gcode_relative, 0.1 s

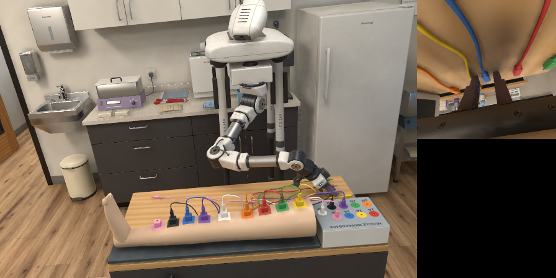R 678 270 877, -1 68 -73, -100 -1 1, 25. Base. Camera 1872 -174 1712, -91 -4 -42, 0 100 -9

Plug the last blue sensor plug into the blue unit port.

G91 G1 X0.0 Y0.0 Z0.0 A-0.2 B0.1 C0.0 S0.0
